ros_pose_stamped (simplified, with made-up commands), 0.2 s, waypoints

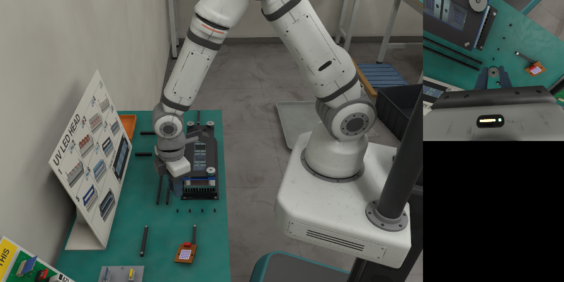R 435 190 894, 0 -1 -100, -79 61 0, 24. Base. Camera 86 811 1600, 29 -74 -61, -93 -36 -1
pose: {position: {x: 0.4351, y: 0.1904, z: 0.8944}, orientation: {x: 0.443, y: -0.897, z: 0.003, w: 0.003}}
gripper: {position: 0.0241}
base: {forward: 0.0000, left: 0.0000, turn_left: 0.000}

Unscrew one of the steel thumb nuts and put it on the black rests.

pose: {position: {x: 0.4348, y: 0.1895, z: 0.8652}, orientation: {x: 0.260, y: -0.966, z: 0.005, w: 0.001}}
gripper: {position: 0.0000}
